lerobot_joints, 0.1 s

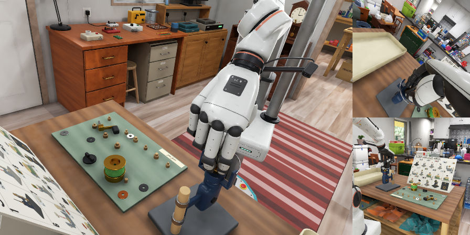R joints -8 -7 114 -22 42 7, 608 59 185, 1 1 -100, 100 -7 1, 7, tips 21 54 176, 33 82 177, 9 82 176, -14 57 93, -30 56 84. Torso joints 440. Base. Camera 1015 96 520, -79 -30 -53, -43 89 15
{"j1.pos": -7.6, "j2.pos": -7.3, "j3.pos": 113.6, "j4.pos": -22.4, "j5.pos": 42.4, "j6.pos": 7.3, "grip.pos": 5, "thumb_x.pos": 21.5, "thumb_y.pos": 53.9, "thumb_z.pos": 175.7, "index_x.pos": 33.4, "index_y.pos": 82.0, "index_z.pos": 177.3, "middle_x.pos": 8.9, "middle_y.pos": 82.2, "middle_z.pos": 176.4, "ring_x.pos": -14.2, "ring_y.pos": 57.1, "ring_z.pos": 93.2, "little_x.pos": -30.0, "little_y.pos": 55.8, "little_z.pos": 84.3, "t1.pos": 439.8, "forward.pos": 0.0, "left.pos": 0.0, "turn_left.pos": 0.0}

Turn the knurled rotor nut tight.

{"j1.pos": -7.8, "j2.pos": -6.8, "j3.pos": 114.3, "j4.pos": -22.9, "j5.pos": 41.9, "j6.pos": 8.0, "grip.pos": 1, "thumb_x.pos": 22.5, "thumb_y.pos": 60.9, "thumb_z.pos": 173.7, "index_x.pos": 32.4, "index_y.pos": 79.0, "index_z.pos": 176.3, "middle_x.pos": 8.9, "middle_y.pos": 80.2, "middle_z.pos": 176.4, "ring_x.pos": -14.2, "ring_y.pos": 57.1, "ring_z.pos": 90.2, "little_x.pos": -30.0, "little_y.pos": 55.8, "little_z.pos": 82.4, "t1.pos": 439.4, "forward.pos": -0.1, "left.pos": 0.0, "turn_left.pos": 0.0}
